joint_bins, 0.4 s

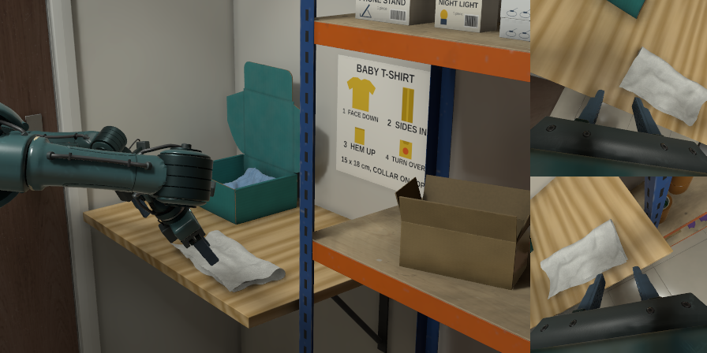R joints 82 34 -107 108 -140 69 -73, 514 -120 99, 56 -2 -83, -25 -96 -15, 50. L joints 53 34 -66 102 36 -83 74, 532 140 100, 47 1 -88, 22 -97 11, 51. Torso joints 438. Base. Camera -267 -1405 754, 56 77 -31, 81 -59 -1

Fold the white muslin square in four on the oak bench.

120 130 141 132 129 136 165 115 139 130 120 124 143 130 77 117 128 128 128 128
